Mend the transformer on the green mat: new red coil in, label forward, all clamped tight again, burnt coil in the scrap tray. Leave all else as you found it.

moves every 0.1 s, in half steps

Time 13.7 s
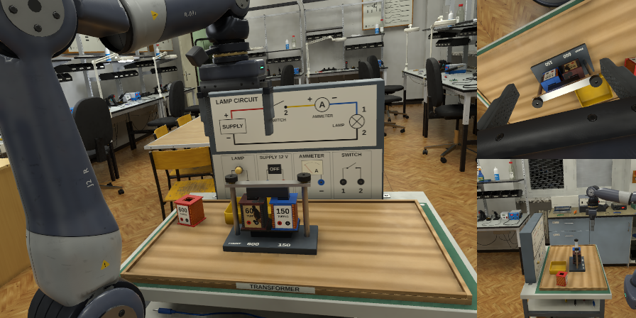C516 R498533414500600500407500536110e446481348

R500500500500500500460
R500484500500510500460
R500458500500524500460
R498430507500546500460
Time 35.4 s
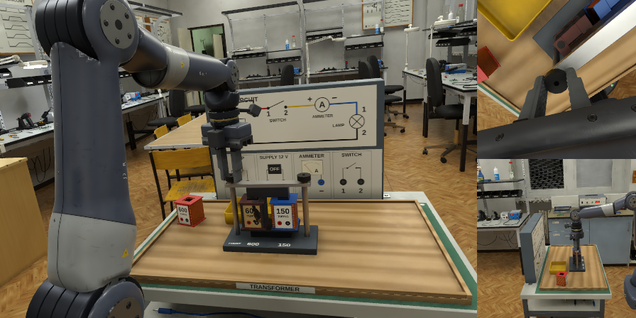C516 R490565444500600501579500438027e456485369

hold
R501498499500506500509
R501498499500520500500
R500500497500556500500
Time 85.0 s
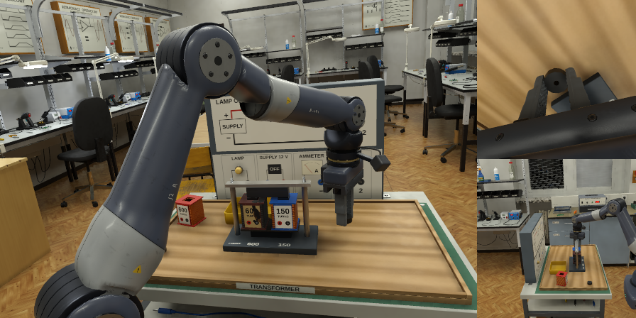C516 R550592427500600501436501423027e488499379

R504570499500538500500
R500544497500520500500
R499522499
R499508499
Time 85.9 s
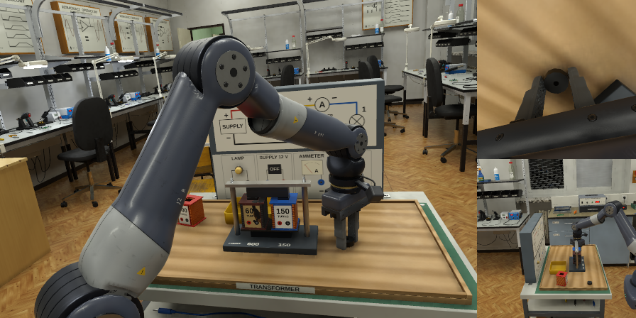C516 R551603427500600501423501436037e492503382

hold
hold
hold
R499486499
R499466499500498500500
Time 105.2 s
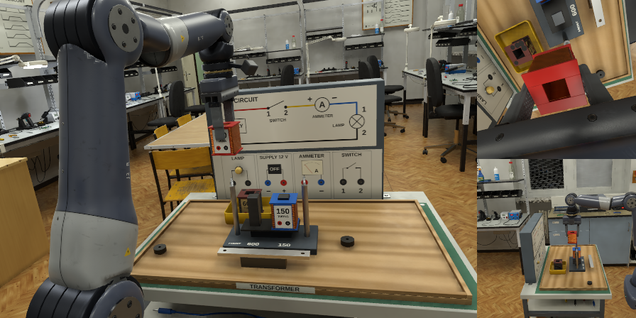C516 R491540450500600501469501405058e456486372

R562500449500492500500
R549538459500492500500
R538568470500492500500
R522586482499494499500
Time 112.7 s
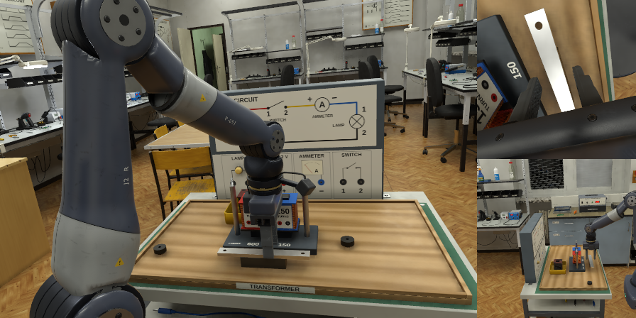C516 R508596414500600501476501403044e462485364

R503548500
R500532500
R500516500
hold
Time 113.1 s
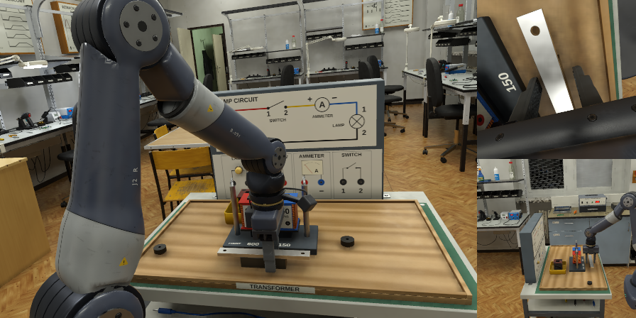C516 R509603414500600501476501403044e466486368

hold
hold
R499500499500500500460
R499500499500500500460
R501500499500500500460
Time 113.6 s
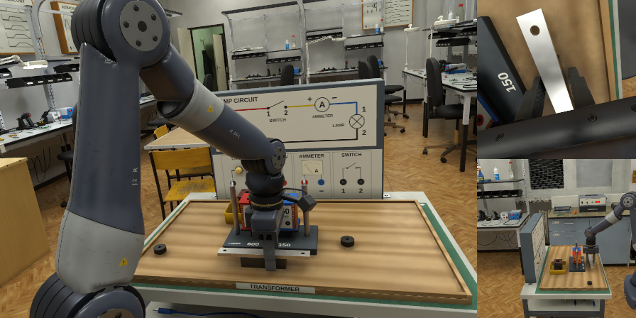C516 R508603414500600501476501403029e466486368

R501498499500500500467
hold
hold
R500490500
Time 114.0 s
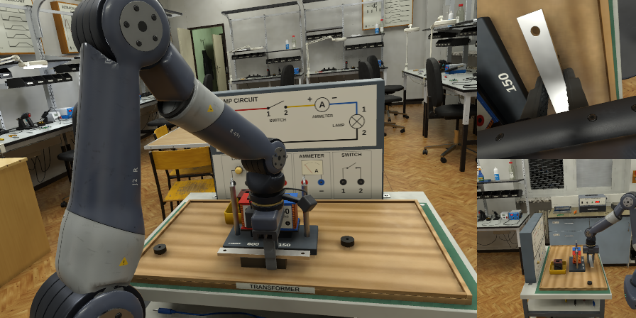C516 R509603414500600500476500403023e466486368

R500472500
R501446504
R503418509
R504406518
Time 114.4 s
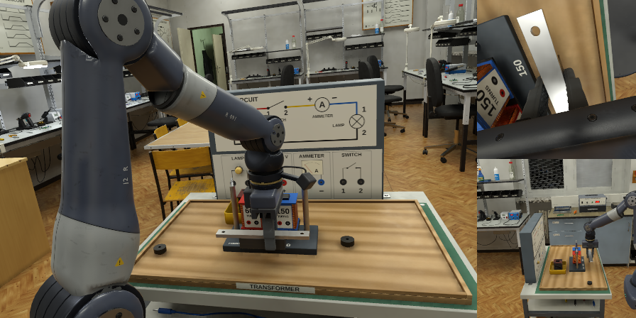C516 R509590415500600501476501403023e461485364

R508402528
R510404540
R514406550
R516420560
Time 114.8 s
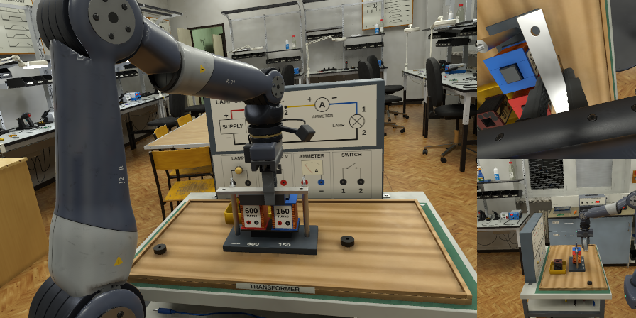C516 R512570425500600500476500403023e459484363

R517436564
R516460560
R512488547
R509512530
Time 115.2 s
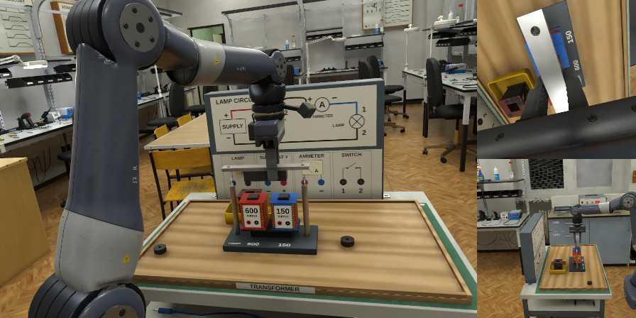C516 R514564437500600500476500403023e463486370

R505524514
R500520503
R499506499
hold
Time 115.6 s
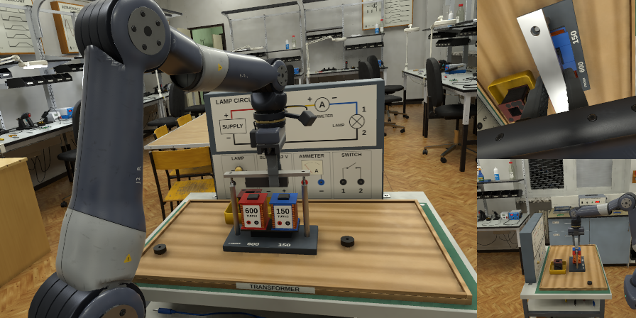C516 R515568438500600501476501403023e465487373

hold
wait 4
R499502499
R499506499
R499506499
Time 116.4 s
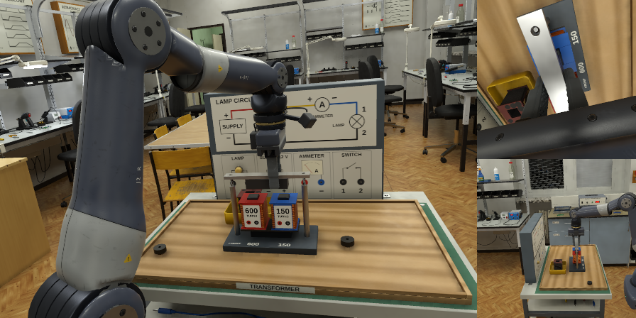C516 R515569438500600500476500403023e465487373

R501506499501500501500
R501512499
R499516499
R499516499
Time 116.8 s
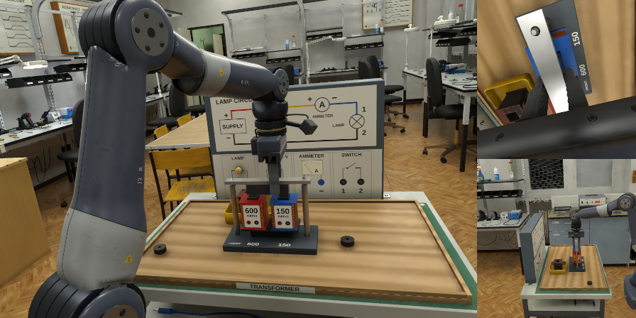C516 R515573438500600501476501403023e466488373

R499512499
hold
R499500499
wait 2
R500496500
hold
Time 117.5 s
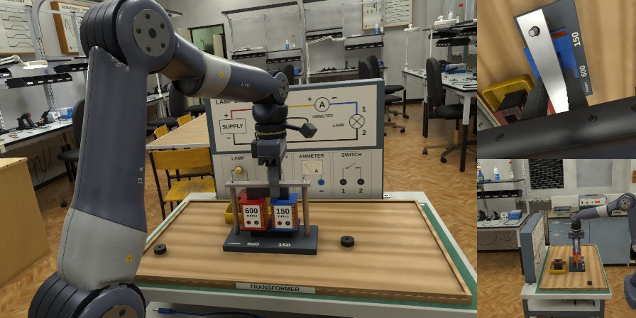C516 R515574438500600501476501403023e466488374

hold
R500496497
R500500497500500500517
hold
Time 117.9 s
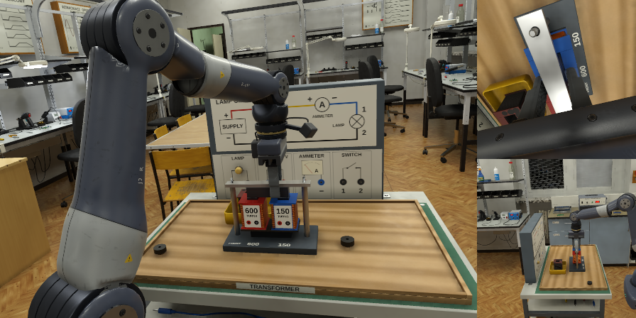C516 R515574438500600501476501403033e466488374

hold
hold
R499498499
R499482499
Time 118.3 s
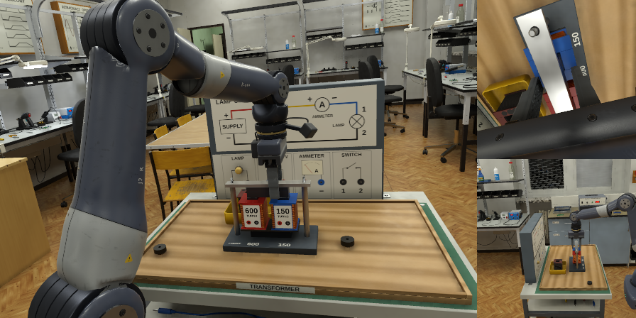C516 R515574438500600501476501403040e466488374

R499460499
R492446497500498500500
R479438498500498500509
R451446497500496500500
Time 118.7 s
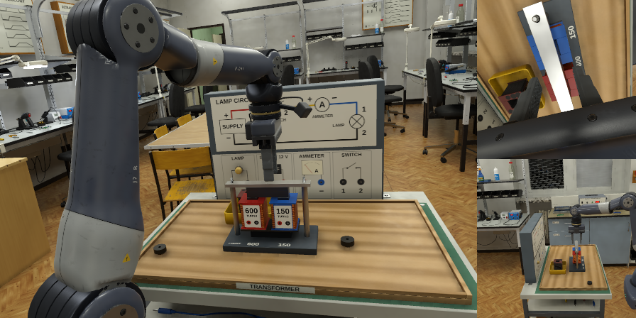C516 R511562438500600501477501403048e463487371

R422464497500494500500
R405484496500492500500
R400500496500490500500
R400514496500490500500
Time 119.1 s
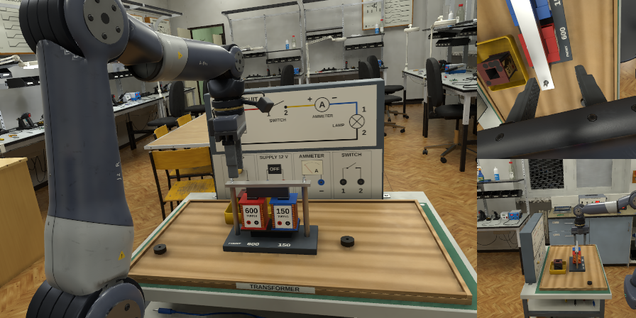C516 R491559437501600501484501401049e454483364

R398522498500490500500
R401530498500490503500
R404536498500490503500
R410542498500492500500
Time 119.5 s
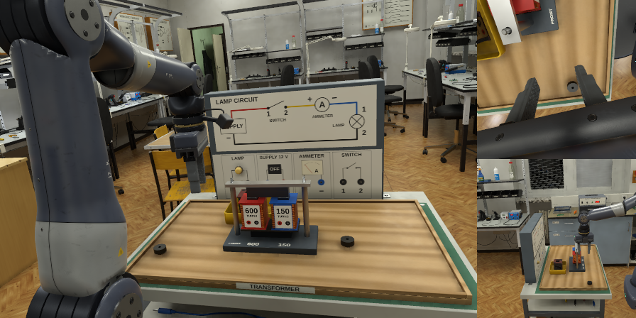C516 R469567437500600500491501400049e449482359

R410548498500492500500
R415556498501490501500
R421562498501490501500
R432570498501492501500
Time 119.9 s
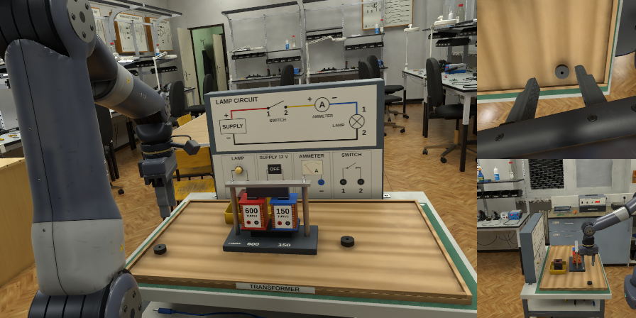C516 R451579437501600501498501400049e446482360

R442578500499492501500
R463572499499494501500
R482556498501496501500
R493532498
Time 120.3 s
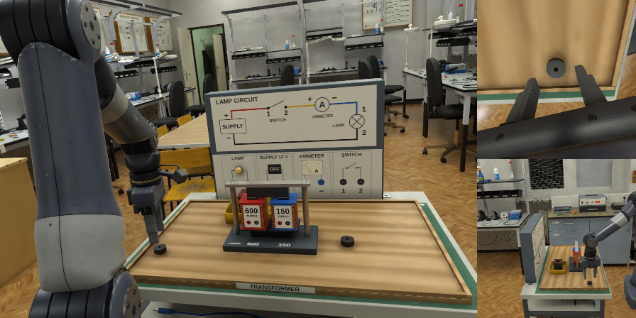C516 R444594436500600501502501400049e445484368

hold
hold
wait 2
R503500500
hold
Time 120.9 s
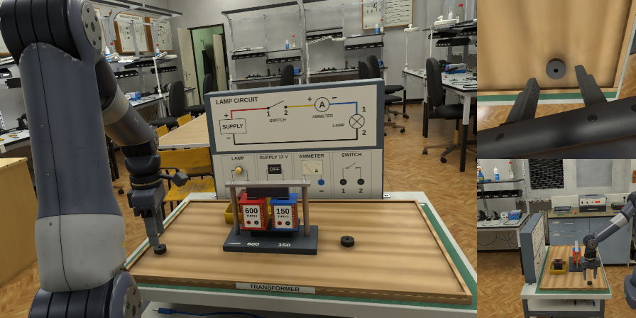C516 R444594437500600501502501400049e445484369

R503500500
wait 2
R501518499500500500496
R501538499
R503540500
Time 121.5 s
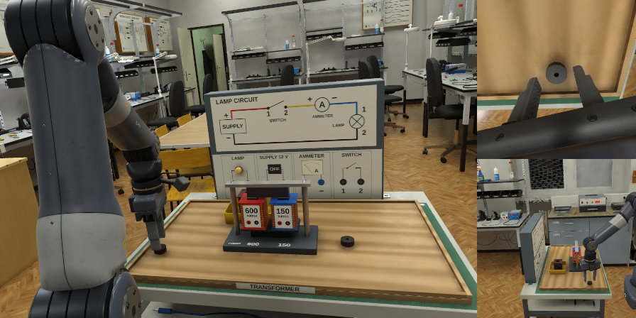C516 R444598437500600501502501400045e445485372

R501530499
R501516499
hold
hold
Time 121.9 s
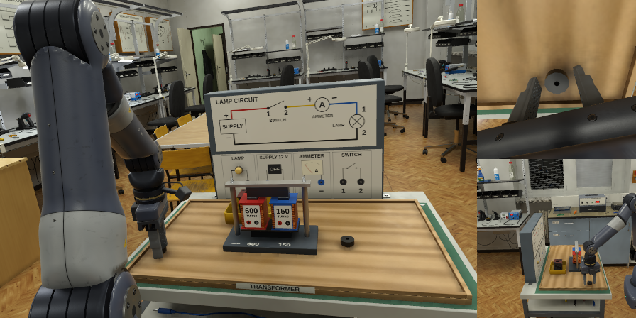C516 R444603437500600501501501400045e445486375

hold
R500500500500500500460
R500500500500500500460
R500500497500500500460
R500498497500500500466
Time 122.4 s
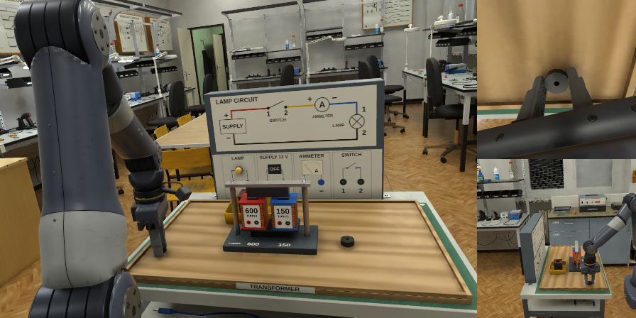C516 R444603437500600501501501400029e445486375

R501498499
hold
R501490499500498500500
R504470499500494500500
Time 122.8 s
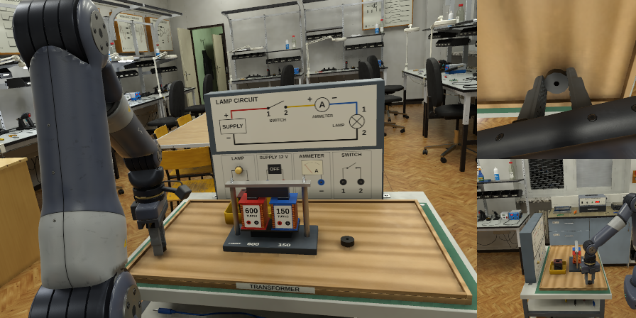C516 R444601437500600501503501400028e445486374

R514446500500486500500
R528426504500478500500
R542416504500470500500
R555416506500464500500
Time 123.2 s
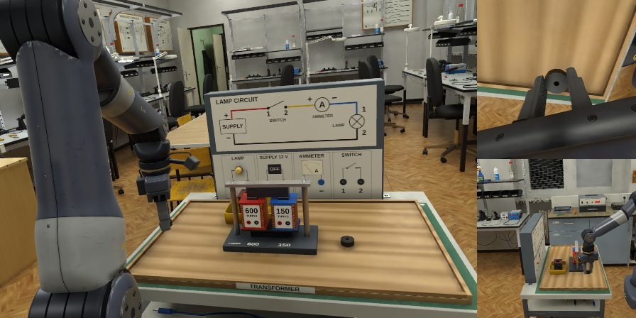C516 R451585438500600501521501402028e446483365

R563420509499460499500
R570424510499458499500
R576428510500458500500
R579434510500458500500
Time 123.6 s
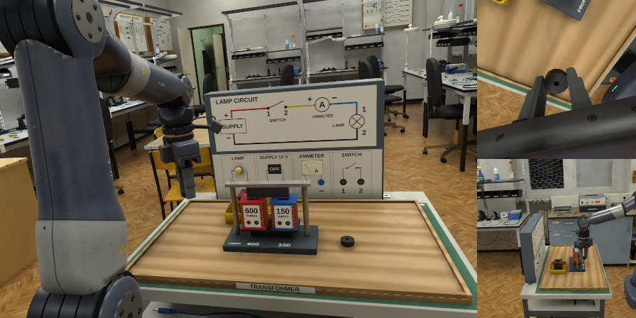C516 R467569440499600501550501414028e448483362

R583438512499460499500
R586446512499462499500
R583460512500466500500
R573482510500474500500
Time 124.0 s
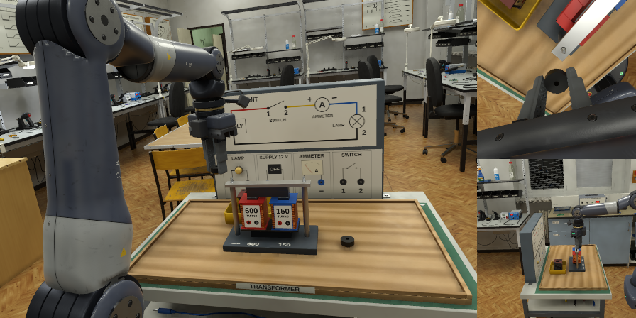C516 R485559443499600501572501430028e452484365

R554502507501482499500
R528518504501488499500
R510520499
hold
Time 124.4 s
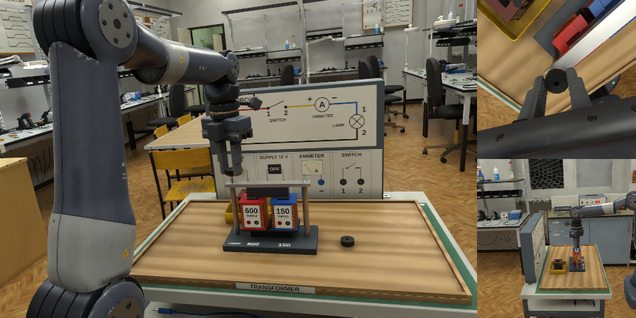C516 R491562444500600501577501436028e455485368

R499502499
hold
hold
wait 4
R499502499
